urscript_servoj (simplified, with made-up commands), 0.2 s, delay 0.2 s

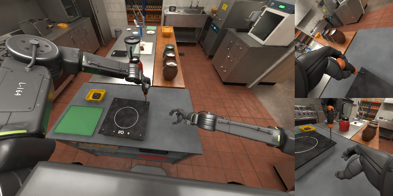R joints 62 63 -100 123 24 -27 90, 417 -118 172, -10 51 -85, 98 21 1, 44, tips 13 11 105, 20 68 105, 6 68 105, -8 34 55, -18 33 50. L joints 105 28 -125 98 65 -37 62, 567 60 259, -3 1 -100, -90 44 3, 26, tips 12 -19 104, 20 -57 105, 5 -58 106, -9 -36 47, -18 -35 43. Torso joints 919. Base. Head 6 52. Camera 130 6 722, 62 6 -78, 10 -99 0
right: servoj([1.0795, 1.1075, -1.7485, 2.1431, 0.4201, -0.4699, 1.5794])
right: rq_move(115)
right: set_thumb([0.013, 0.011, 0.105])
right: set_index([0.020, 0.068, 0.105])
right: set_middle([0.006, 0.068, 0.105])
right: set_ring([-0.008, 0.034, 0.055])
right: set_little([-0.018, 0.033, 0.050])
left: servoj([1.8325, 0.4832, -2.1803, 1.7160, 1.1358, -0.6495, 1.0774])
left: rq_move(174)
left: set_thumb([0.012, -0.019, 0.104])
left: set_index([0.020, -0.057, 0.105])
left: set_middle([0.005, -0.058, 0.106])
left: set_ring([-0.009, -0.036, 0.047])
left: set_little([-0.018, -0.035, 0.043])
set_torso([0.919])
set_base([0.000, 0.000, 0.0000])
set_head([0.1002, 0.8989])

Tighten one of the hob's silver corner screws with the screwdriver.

right: set_ring([-0.008, 0.034, 0.054])
left: servoj([1.7893, 0.2275, -2.1123, 1.5952, 1.1608, -1.3378, 2.0805])
left: rq_move(221)
left: set_thumb([0.015, -0.039, 0.098])
left: set_index([0.019, -0.048, 0.103])
left: set_middle([0.005, -0.048, 0.102])
left: set_ring([-0.009, -0.036, 0.046])
